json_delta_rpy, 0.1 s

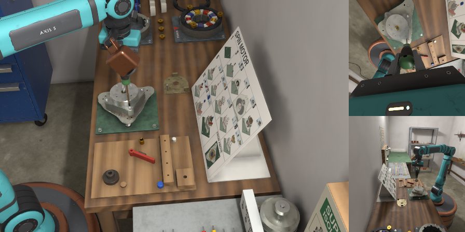R 508 54 1049, 0 0 -100, 81 -58 0, 31. Camera 233 -841 1801, 30 62 -73, 89 -46 -1

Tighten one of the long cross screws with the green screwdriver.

{"arm": {"position": {"x": 0.7, "y": -0.5, "z": 0.1}, "rotation": {"roll": 0.1, "pitch": 0.1, "yaw": 11.7}, "grip": 0.20}}
